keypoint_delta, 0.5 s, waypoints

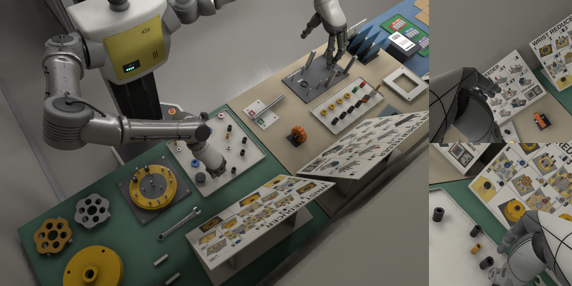R 36 963 401, 0 100 0, 77 0 -64, 15, tips 15 28 134, 17 73 135, 7 47 80, -11 43 71. L 334 620 656, 0 100 0, -60 0 80, 104, tips 9 10 133, 25 -112 135, 7 -113 135, -11 -113 131. Base. Camera 1025, 4 88 46, 100 -4 0

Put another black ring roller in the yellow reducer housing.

R507531500503500497496500503t500500500i500500500m500500500r500501500 L500500500501501500501500500 B500500500
